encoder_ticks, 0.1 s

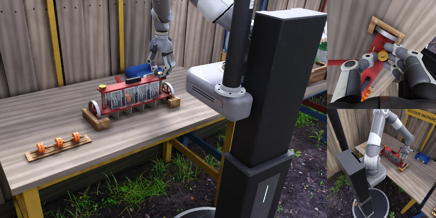R joints -44 47 -52 113 38 55 98, 554 26 181, 0 0 -100, -88 -48 0, 26, tips 0 -22 175, 30 15 176, 0 28 179, -30 17 176. Torso joints 899. Base. Camera -633 756 719, 74 -48 -47, -52 -85 4
1545,2586,1459,3336,2480,2672,3168,26,0,-22,175,30,15,176,0,28,179,-30,17,176,899,0,0,2048

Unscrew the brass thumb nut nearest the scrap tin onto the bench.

1603,2539,1538,3340,2423,2613,2920,10,0,-16,173,30,16,177,0,18,177,-30,19,177,899,0,0,2048
